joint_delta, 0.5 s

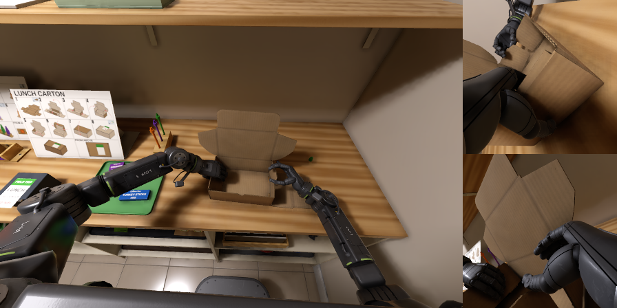R joints 4 24 -12 80 -47 49 142, 492 -130 88, 3 99 -10, 95 0 32, 32, tips 14 16 104, 18 60 105, 4 62 106, -5 67 104, -33 105 70. L joints 46 42 -70 92 -92 43 116, 494 87 36, 24 -11 -96, 4 99 -11, 38, tips 13 -18 104, 18 -68 105, 3 -68 105, -11 -65 102, -23 -66 92. Torso joints 845. Base. Head 3 50. Camera 129 4 631, 64 3 -77, 5 -100 0

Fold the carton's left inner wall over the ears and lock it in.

R497495500492501503496511t492488499i500500500m499499500r498499500l500500500 L477498512474537485440499t500503500i500504500m500503500r500499500l500499500 B500500500
